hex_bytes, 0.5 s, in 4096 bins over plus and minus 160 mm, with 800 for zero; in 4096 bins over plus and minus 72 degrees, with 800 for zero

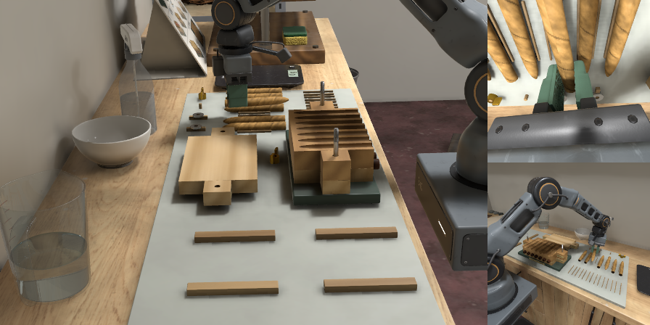R -31 493 1480, -1 100 0, 13 0 -99, 17. Base. Camera 557, -1 40 92, 100 3 0

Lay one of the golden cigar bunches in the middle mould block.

9F6D285ED7FC8032DCD9D800800800
